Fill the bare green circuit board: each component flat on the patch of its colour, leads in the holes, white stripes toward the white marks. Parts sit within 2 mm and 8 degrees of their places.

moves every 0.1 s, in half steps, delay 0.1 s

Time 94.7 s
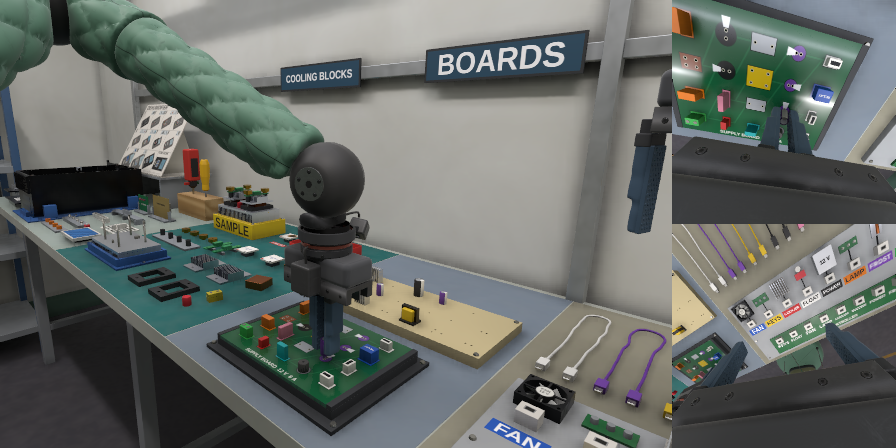C513 R574527325500600500549500413110e589491201 L497577372500600500572500431012e393462413

L499502497
L499500497
hold
hold
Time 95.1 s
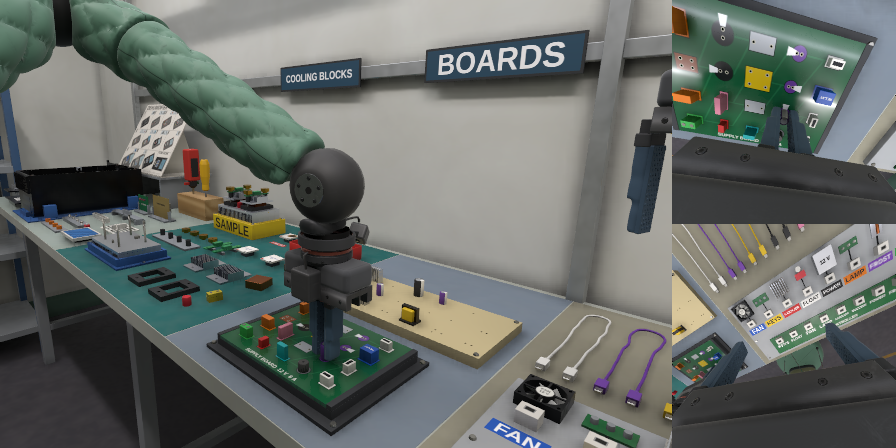C513 R574527325500600500549500413110e589491201 L497578372500600500572500431012e393463413

L499498497500500500510
L499498497500500500508
hold
hold
L499492497
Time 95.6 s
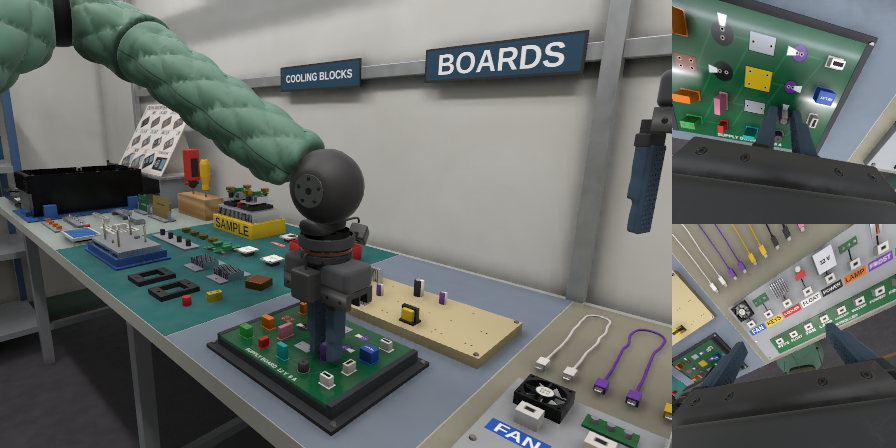C513 R574527325500600500549500413110e589491201 L497578372500600500572500431020e393463413

L499484497e505506504
L501472498
L500462500
L503464510
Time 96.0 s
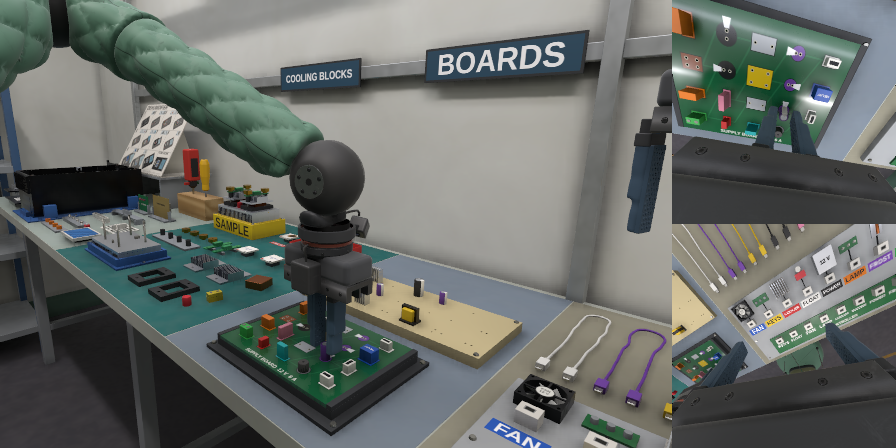C513 R574527325500600500549500413110e589491201 L497575372500600500572500431020e392463413

L510478527
L524490555500500500503
L535496584
L543498603
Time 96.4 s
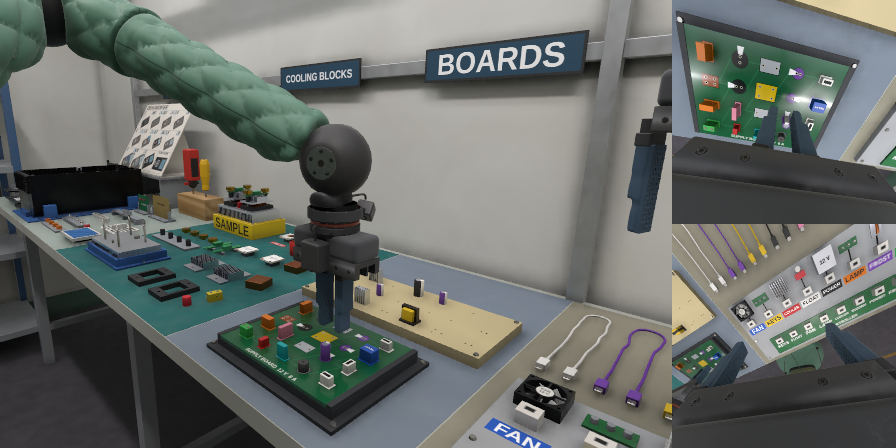C513 R574527325500600500549500413110e589491201 L501571380500600500572500431020e390463413

L545498608
L545496610
L545496610e540522512
L546496613e547524512
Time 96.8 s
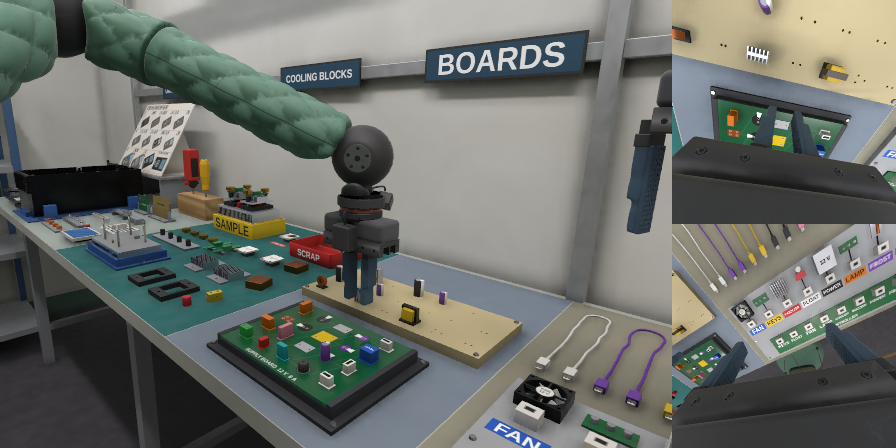C513 R574527325500600500549500413110e589491201 L510571403500600500572500431023e393466415

L545498610
L539502596
L529506569
L518508540
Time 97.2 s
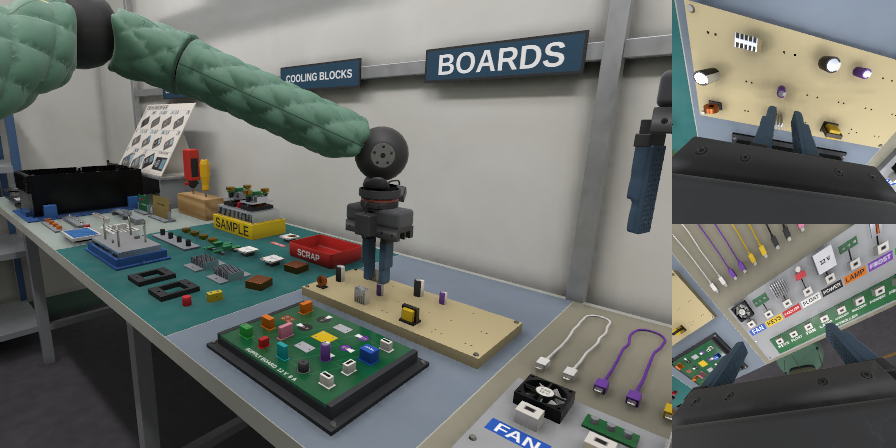C513 R574527325500600500549500413110e589491201 L518572425500600499572500431023e399470417

L507506517
L501502503
L499500497
hold
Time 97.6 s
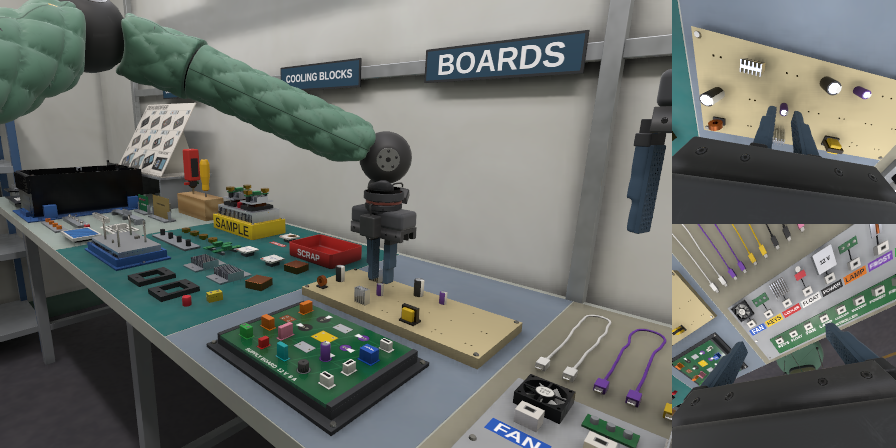C513 R574527325500600500549500413110e589491201 L520574429500600500572500431023e402471417

hold
hold
L499504497
L499510497
L499516497
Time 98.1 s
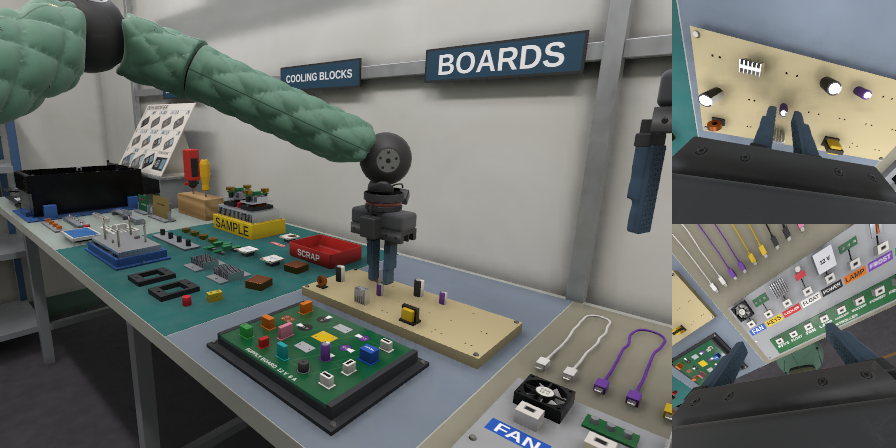C513 R574527325500600500549500413110e589491201 L520575429500600500572500431023e402471417

L499518497
L499516497
L499508497
L499500497
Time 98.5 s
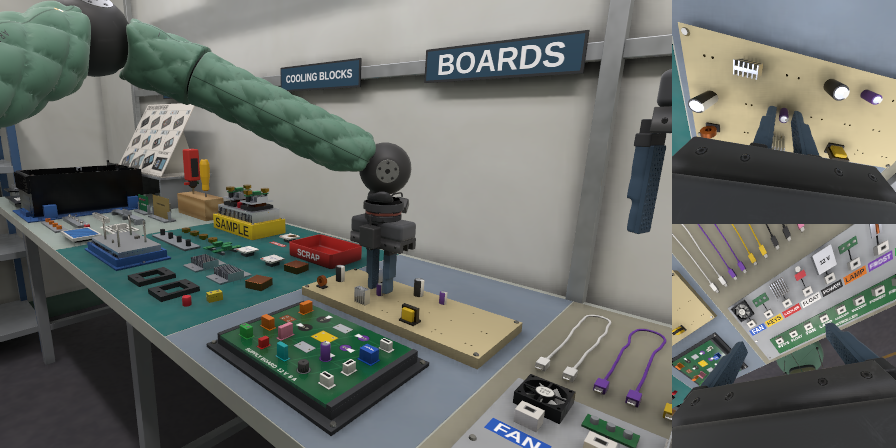C513 R574527325500600500549500413110e589491201 L520579429500600500572500431023e403473418

hold
L499496497500500500477
hold
hold
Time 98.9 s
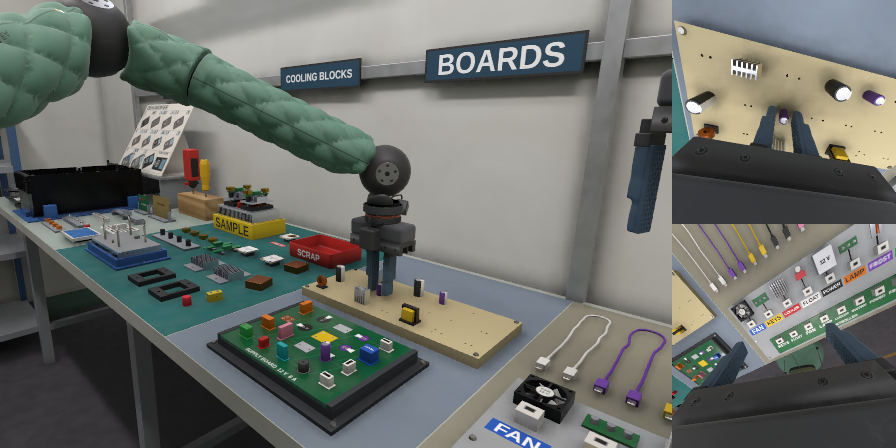C513 R574527325500600500549500413110e589491201 L520579429500600500572500431023e403473418

hold
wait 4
L501488498
L499478497
L498460495
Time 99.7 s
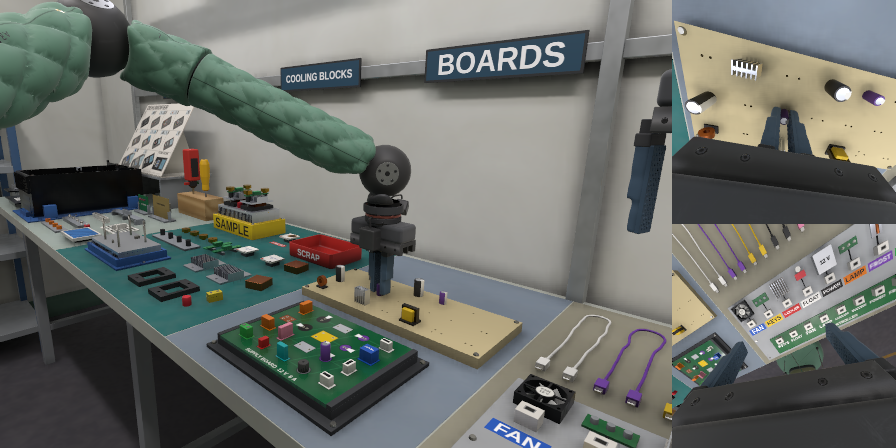C513 R574527325500600500549500413110e589491201 L520579429500600500572500431012e403473418

L496450488
L487458464
L480474436
L470490409
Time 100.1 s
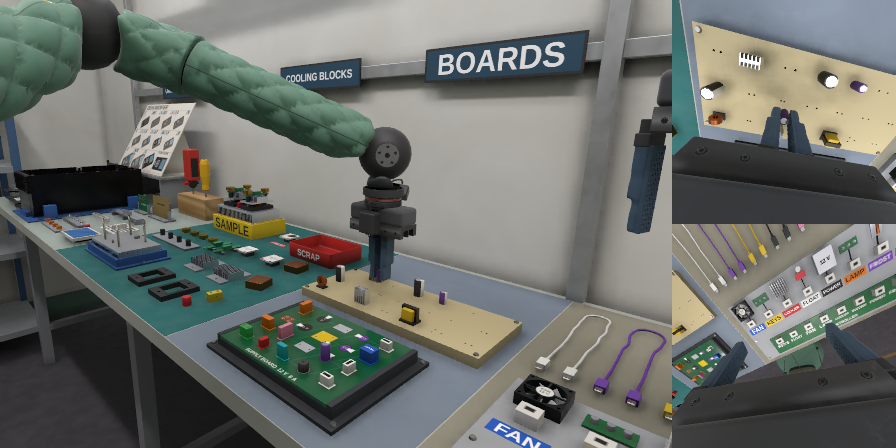C513 R574527325500600500549500413110e589491201 L519571426501600500572500431012e400470417

L463494392
L460496383
L458498380e498490495
L459500378e504490495
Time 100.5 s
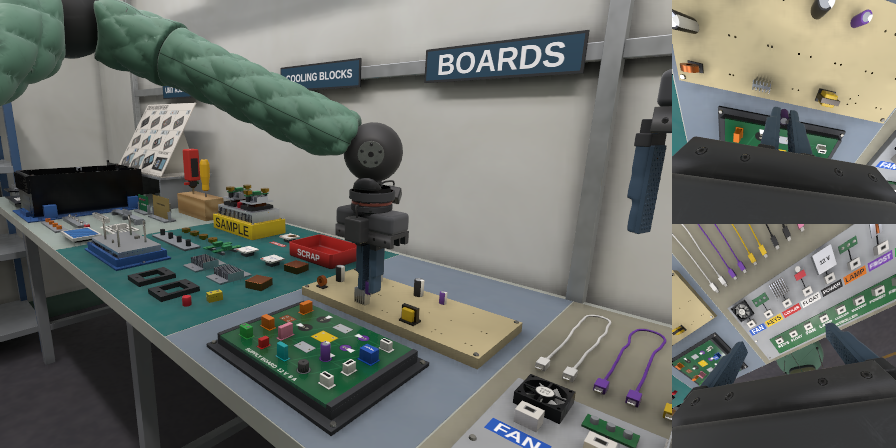C513 R574527325500600500549500413110e589491201 L513570405501600500572500431012e395466415

L462504388e510488495
L470510407e521488494
L478516433e526496498
L488516466
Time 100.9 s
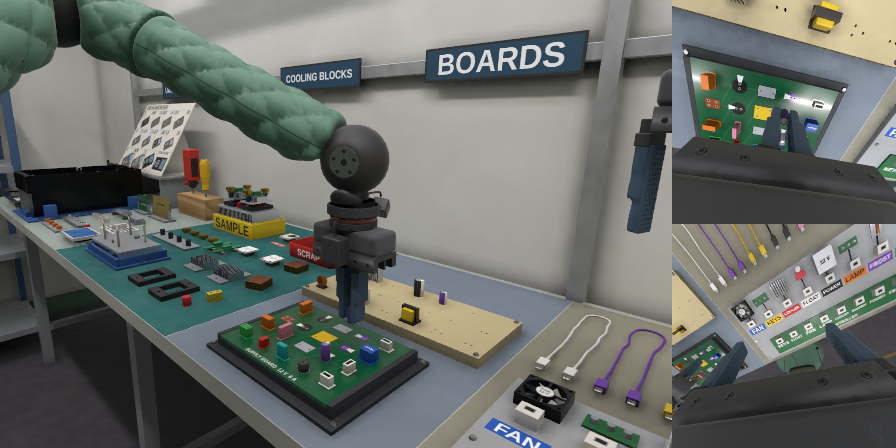C513 R574527325500600500549500413110e589491201 L505572383501600501572500431012e394463413

L494514485
L497508497
L499502497
hold
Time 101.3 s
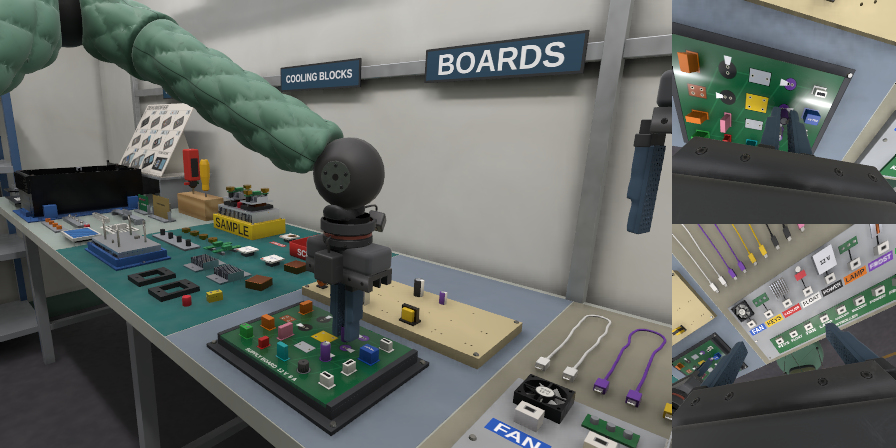C513 R574527325500600500549500413110e589491201 L504575378500600500572500431012e396463413

hold
hold
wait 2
L498500499
L498504499
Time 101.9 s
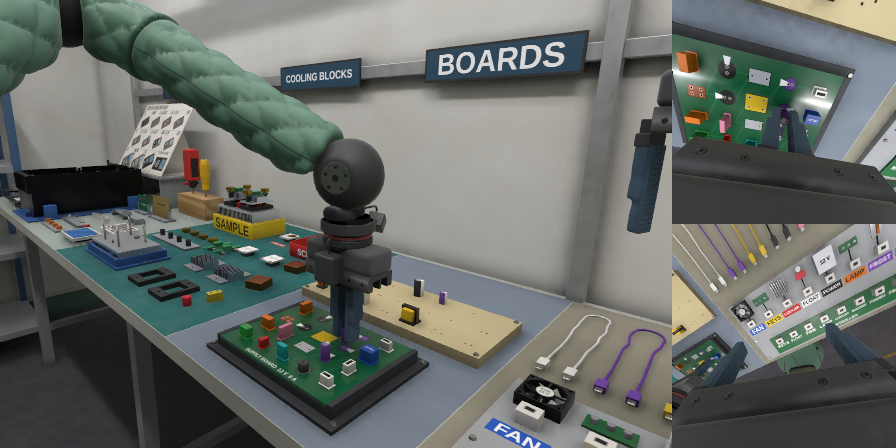C513 R574527325500600500549500413110e589491201 L504575378500600500572500431012e396463413

L499508497
L501508498
L501506498
L499502497
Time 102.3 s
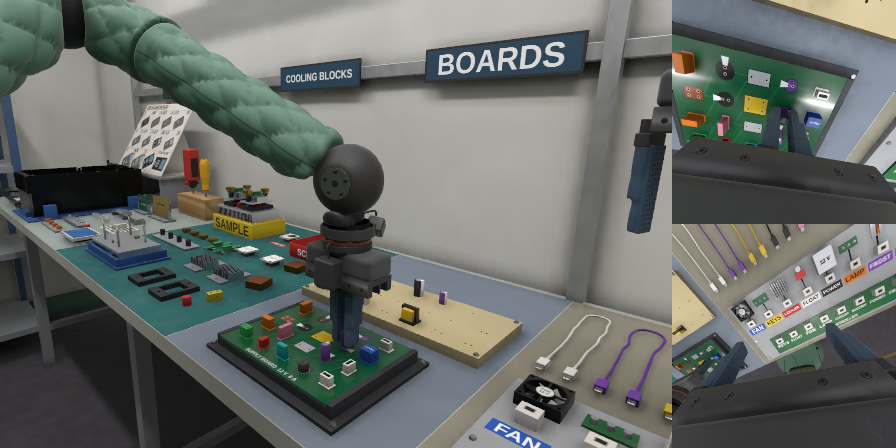C513 R574527325500600500549500413110e589491201 L504577379500600500572500431012e397463414

L499500497
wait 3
L499498497
hold
hold
L499500497500500500510
L499500497500500500509
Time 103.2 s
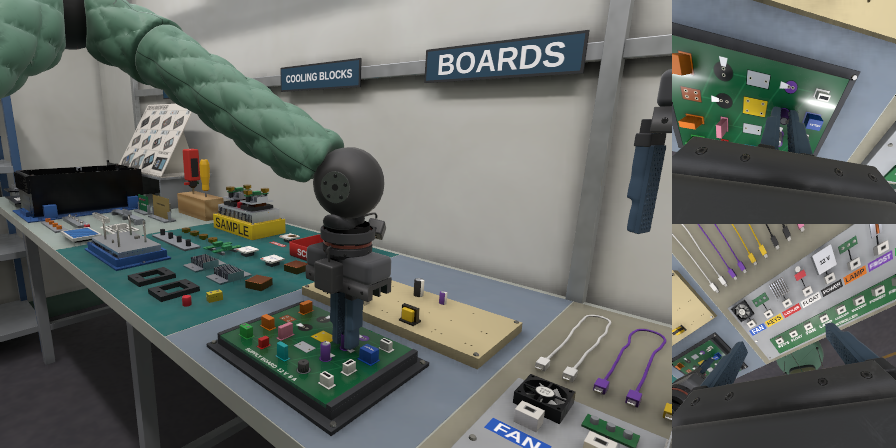C513 R574527325500600500549500413110e589491201 L504578379500600500572500431012e397464414

hold
hold
L501490498
L499482497
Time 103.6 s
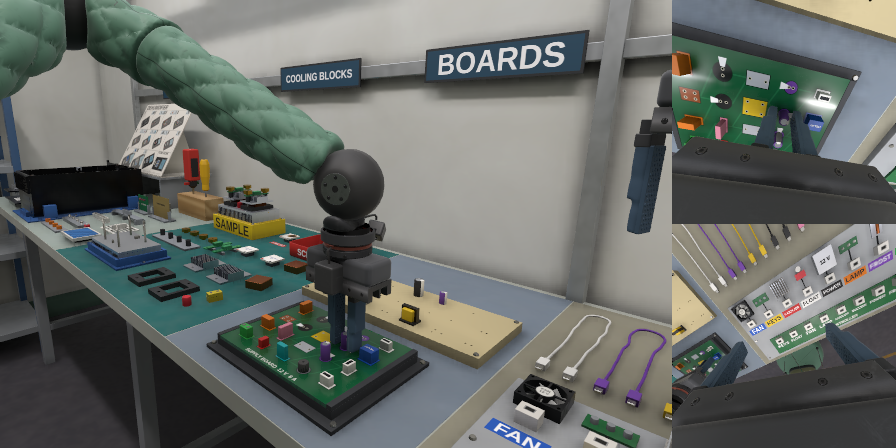C513 R574527325500600500549500413110e589491201 L504578379500600500572500431021e397464414

L502472501
L508462507
L528462524
L552478547
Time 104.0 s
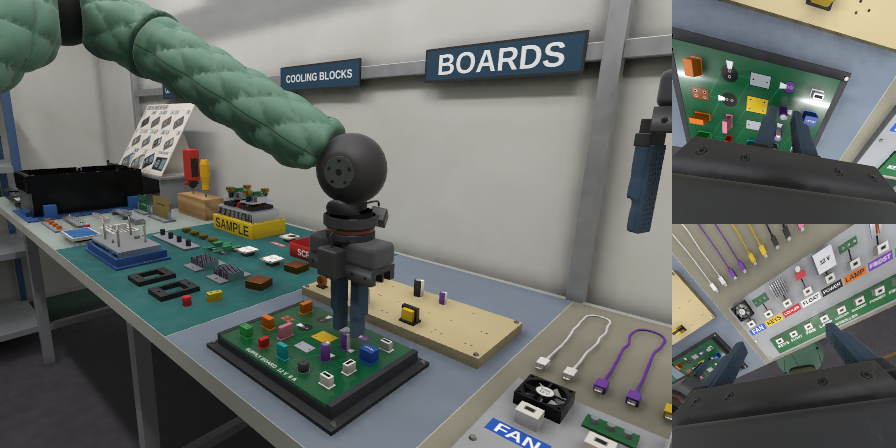C513 R574527325500600500549500413110e589491201 L505573380500600500572500431021e396462413

L574492569500500500503
L588498583
L593498587e585518504
L593496587e588522503
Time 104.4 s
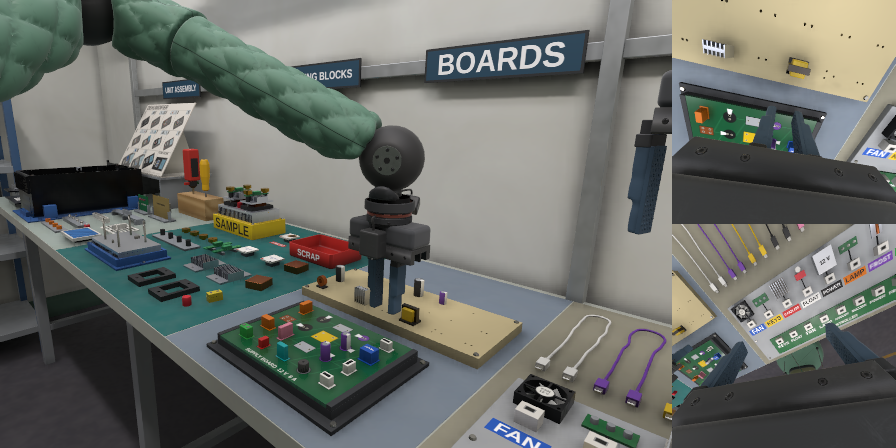C513 R574527325500600500549500413110e589491201 L521571395500600499572500431024e405462413

L591496586e590526501
L590498588e594528498
L580502576e587530498
L563506557e577532499
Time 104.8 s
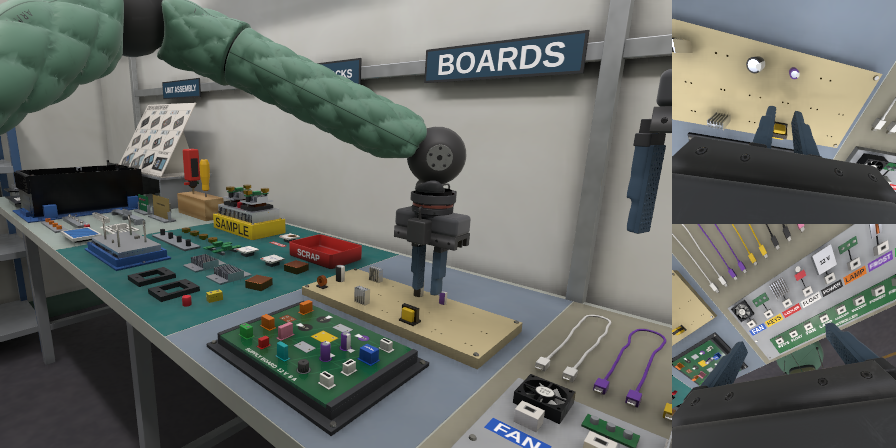C513 R574527325500600500549500413110e589491201 L540572413500600499572500431024e420466413

L540508537
L518508517
L503502503
L499500497
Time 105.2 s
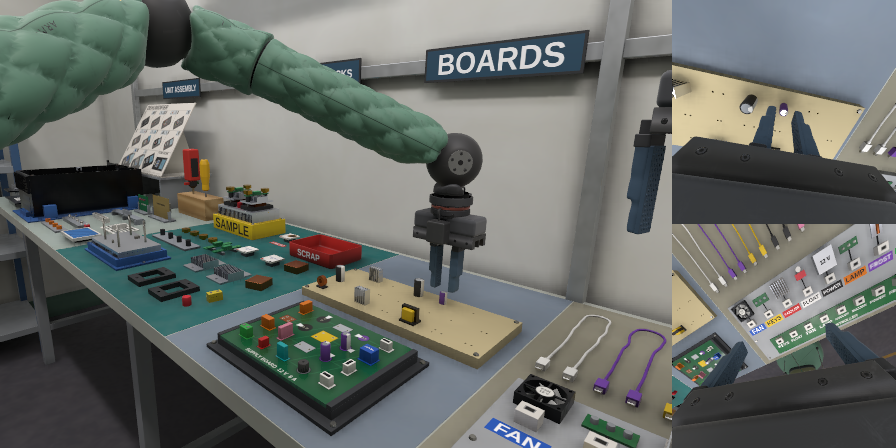C513 R574527325500600500549500413110e589491201 L547574420500600499572500431024e429469413

L499498497
hold
hold
hold
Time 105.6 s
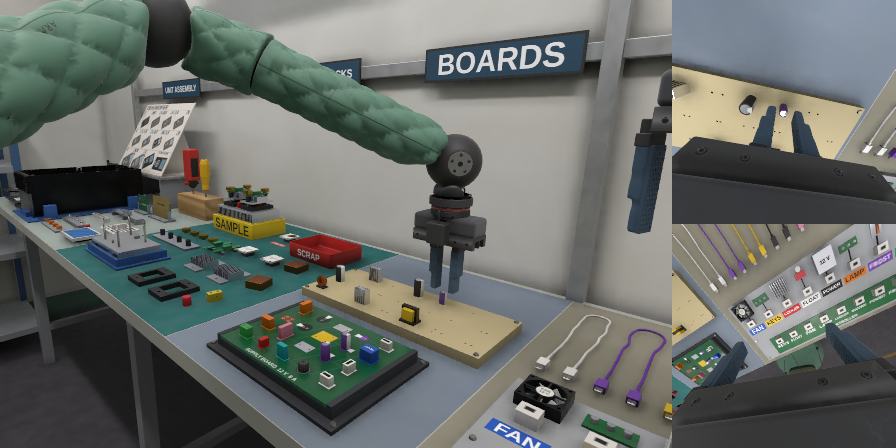C513 R574527325500600500549500413110e589491201 L547574420500600500572500431024e429470413

hold
hold
hold
L499494497
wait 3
L499504497
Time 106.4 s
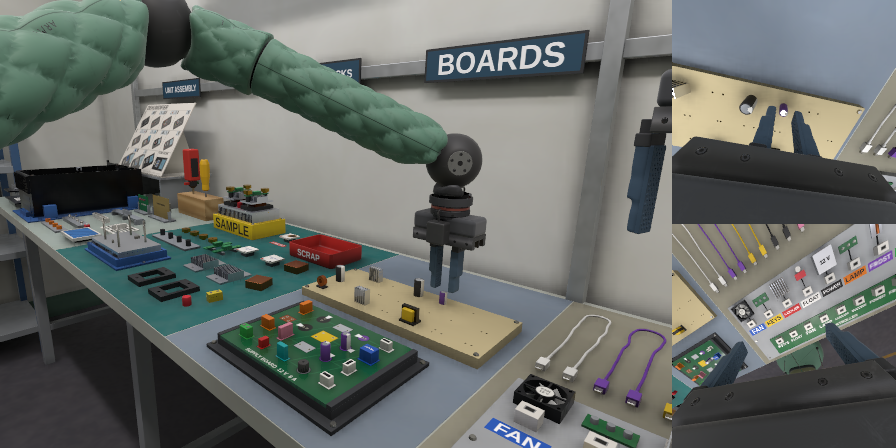C513 R574527325500600500549500413110e589491201 L547574420500600500572500431024e429469413

L499510497
L499516497
L499518497
L499514497
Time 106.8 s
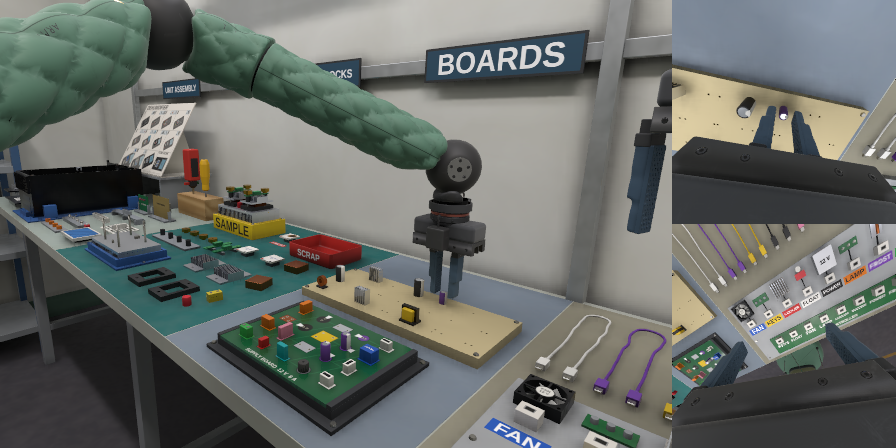C513 R574527325500600500549500413110e589491201 L547577420500600500572499431024e430470413

L499510497
hold
hold
L498496499500500500476
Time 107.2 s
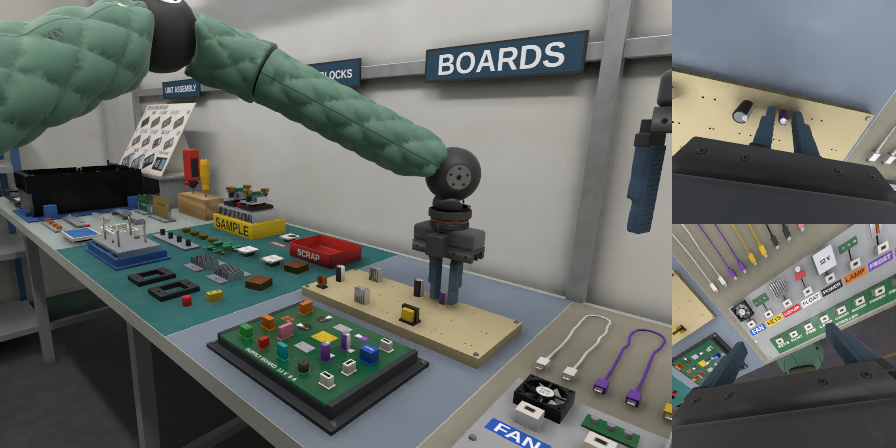C513 R574527325500600500549500413110e589491201 L547579420500600500572500431024e430471413

hold
L499496497
hold
hold
hold
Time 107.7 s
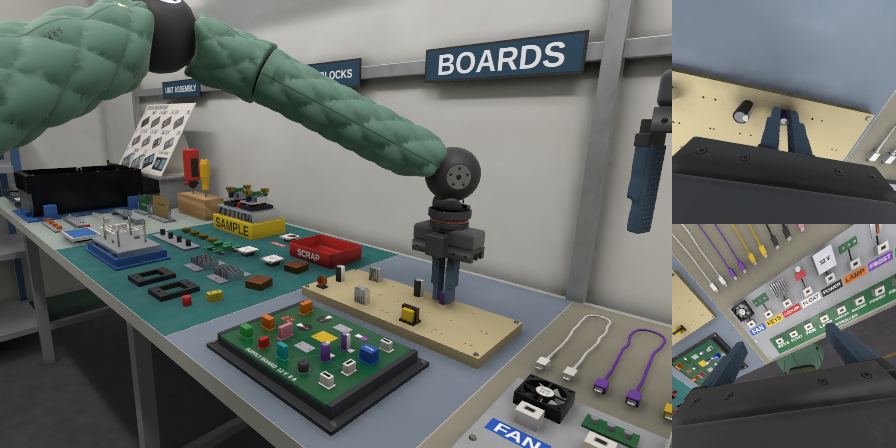C513 R574527325500600500549500413110e589491201 L547579420500600500572499431012e430471413

L499488497
L499476497
L495458496502506501500
L491448490502516501500
L481452481500542500500
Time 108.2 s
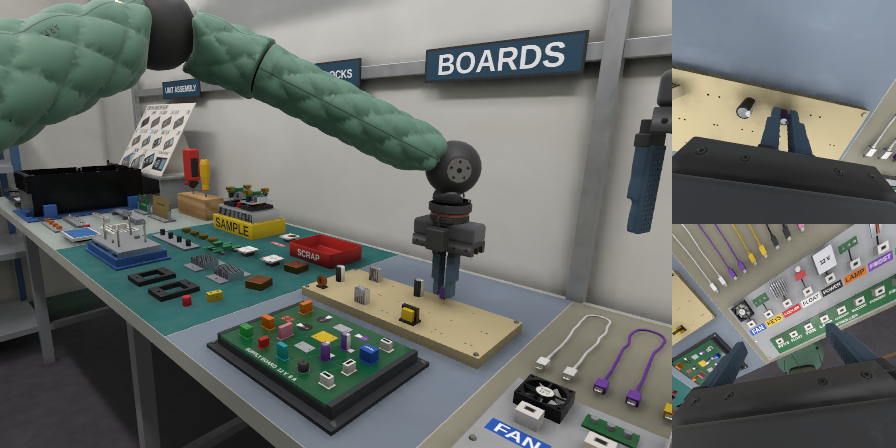C513 R574527325500600500549500413110e589491201 L547576420500600500571500430012e429470413

L472472471500568500500
L464486464500590500500
L459494459499598502500
L457496458499602502500
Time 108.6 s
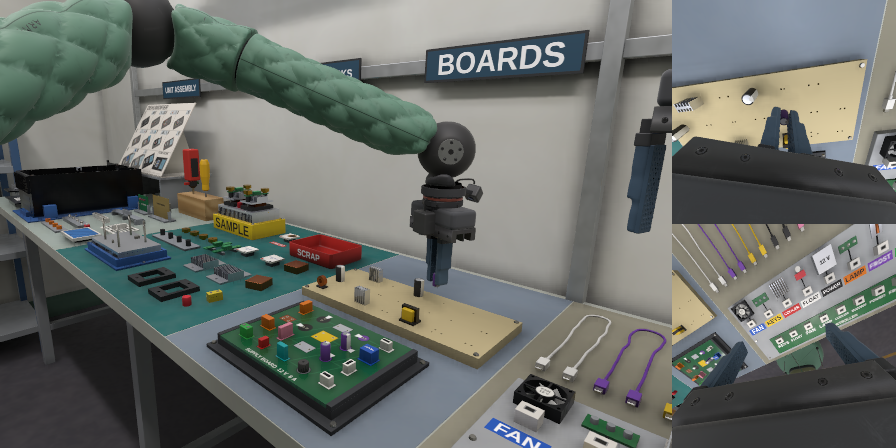C513 R574527325500600500549500413110e589491201 L542569415500600500534500406012e421470415

L455496457500606500500
L455496457500602500500e469530517
L455498457500602500500e473532516
L456498455500606500500e474532514
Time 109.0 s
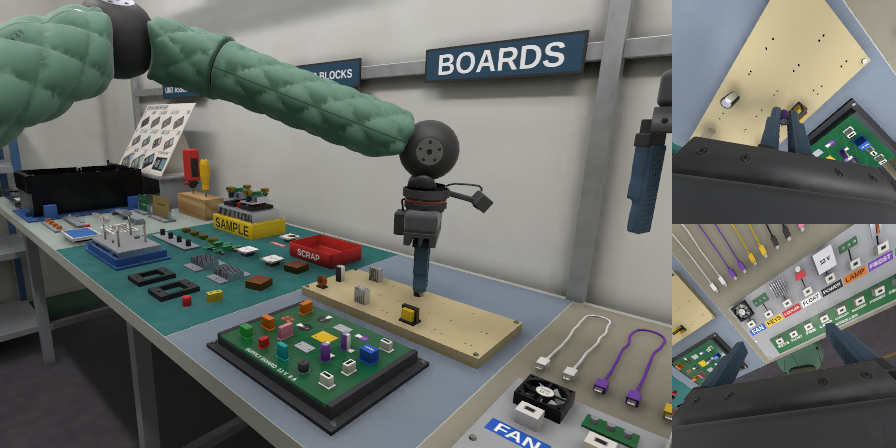C513 R574527325500600500549500413110e589491201 L533569407500600500463500407012e412474418

L457496458500606500500e477530513
L457496458500606500500
L457496458499602502500
L455496457500604500500
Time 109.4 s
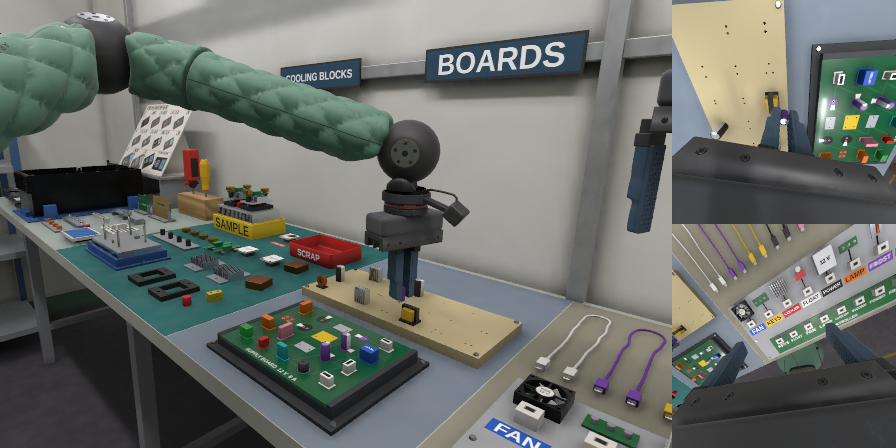C513 R574527325500600500549500413110e589491201 L524569399500600500409500458012e403479421

L457496458500604500500
L457500458500604500500e485498499
L459504460500598500500e488496498
L467512468500578500500e495508502
